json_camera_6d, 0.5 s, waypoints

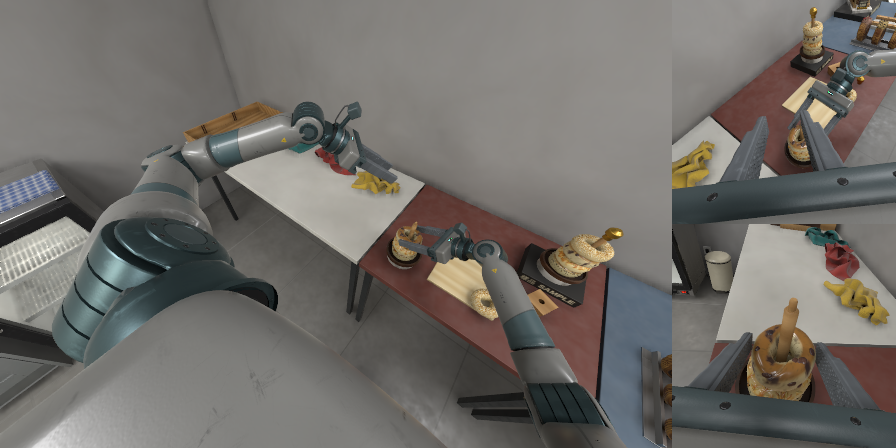R 271 42 826, -58 -17 80, 74 -52 42, 85. L 149 -145 635, 81 31 49, 9 77 -63, 44. Base. Camera 809, 0 -63 -78
{"right": {"position": [0.271, 0.042, 0.826], "rotation": [-0.348, -0.834, -0.427, 0.739, -0.525, 0.423], "gripper": 0.085}, "left": {"position": [0.149, -0.145, 0.635], "rotation": [0.576, -0.557, -0.599, 0.091, 0.772, -0.630], "gripper": 0.044}, "base": [0.000, 0.000, 0.000]}

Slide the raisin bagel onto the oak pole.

{"right": {"position": [0.271, 0.049, 0.833], "rotation": [-0.354, -0.833, -0.424, 0.739, -0.527, 0.419], "gripper": 0.084}, "left": {"position": [0.149, -0.145, 0.635], "rotation": [0.576, -0.557, -0.599, 0.091, 0.772, -0.630], "gripper": 0.044}, "base": [0.000, 0.000, 0.000]}
